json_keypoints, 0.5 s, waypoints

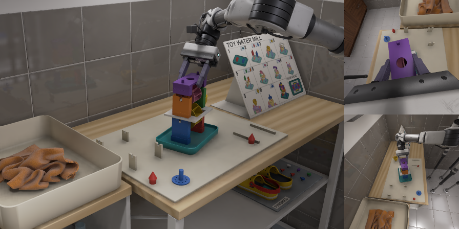R 717 212 207, -11 69 -71, 99 16 0, 56. Base. Camera 28 1183 590, 57 -73 -38, -78 -62 2
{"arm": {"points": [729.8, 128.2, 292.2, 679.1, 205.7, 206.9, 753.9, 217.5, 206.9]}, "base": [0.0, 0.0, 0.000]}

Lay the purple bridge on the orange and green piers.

{"arm": {"points": [729.7, 128.3, 285.4, 682.1, 206.2, 200.1, 751.0, 217.1, 200.1]}, "base": [0.0, 0.1, 0.000]}
